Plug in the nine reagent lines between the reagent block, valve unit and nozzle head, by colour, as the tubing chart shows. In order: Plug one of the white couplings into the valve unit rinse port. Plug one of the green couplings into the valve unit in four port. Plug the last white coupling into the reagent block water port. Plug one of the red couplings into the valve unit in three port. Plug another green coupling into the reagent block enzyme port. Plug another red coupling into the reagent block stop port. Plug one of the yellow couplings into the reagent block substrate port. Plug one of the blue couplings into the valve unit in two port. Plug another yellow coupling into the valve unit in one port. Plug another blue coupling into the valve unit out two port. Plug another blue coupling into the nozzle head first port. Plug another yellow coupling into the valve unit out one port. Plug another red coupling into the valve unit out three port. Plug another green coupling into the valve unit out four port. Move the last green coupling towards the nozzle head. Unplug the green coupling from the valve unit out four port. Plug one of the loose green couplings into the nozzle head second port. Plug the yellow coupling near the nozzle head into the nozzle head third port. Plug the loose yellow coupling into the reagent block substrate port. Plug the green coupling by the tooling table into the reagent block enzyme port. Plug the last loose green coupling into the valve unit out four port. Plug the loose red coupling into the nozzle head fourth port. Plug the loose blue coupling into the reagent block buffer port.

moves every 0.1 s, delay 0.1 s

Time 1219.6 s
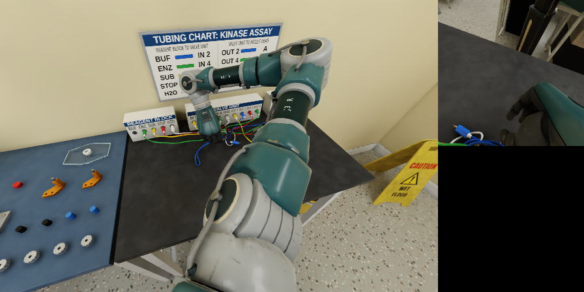C546 R506608369529594517515513402007t515531624i515562625m507544574r490540566l479539559e548536344 E428546

R511502509495503499500
hold
R500499499
R500499499
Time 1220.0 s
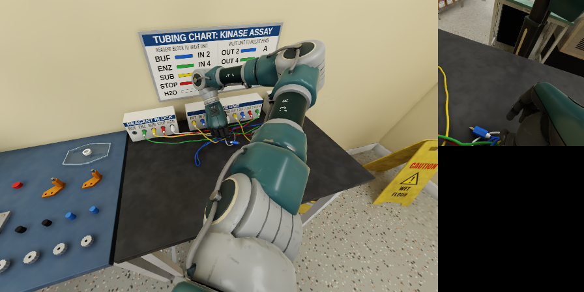C546 R510609373530595509511506401007t515531624i515562625m507544574r490540566l479539559e547536345 E428546

R502501499t500498500i500503500
R511505501501500501500
R523510503
R531513505501500502500
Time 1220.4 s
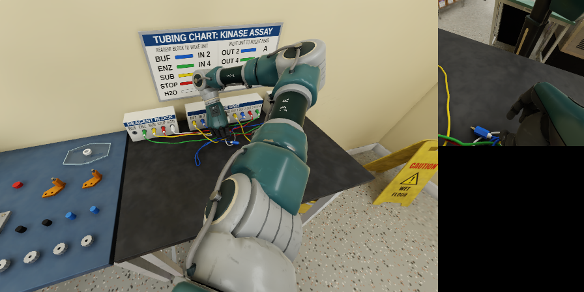C546 R513611374529595510511507401010t515529624i515564625m507544574r490540566l479539559e549534343 E428546

R532514505501499502500
R526516505501499502500
R518518504
R508518504
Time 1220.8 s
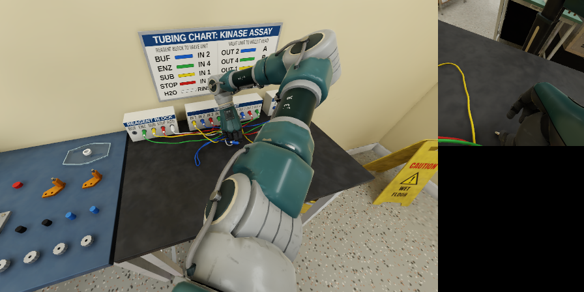C546 R525618376526596511512508401010t515529624i515565625m507544574r490540566l479539559e551532342 E428546

R500517503499500500500
R495514502
R491509501
R489504500
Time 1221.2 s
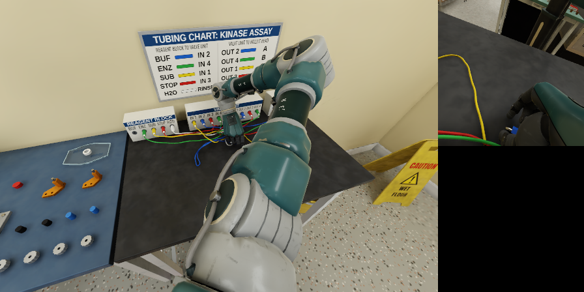C546 R525624378527596510512507401010t515529624i515565625m507544574r490540566l479539559e548536344 E428546

R490501499
R494500498t499499501
Ri499501501
R498500499
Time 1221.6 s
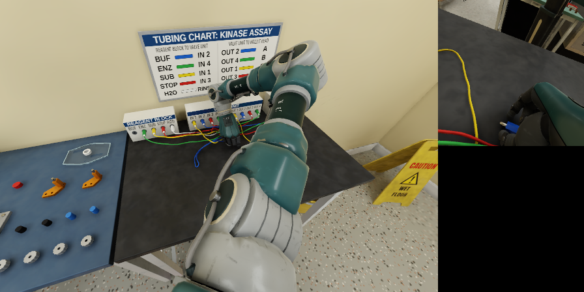C546 R522625378527596510512507401011t516528625i516564625m507544574r490540566l479539559e547537345 E428546

Rt498500500i499502501
hold
Rt498501499i499502500
R496501499
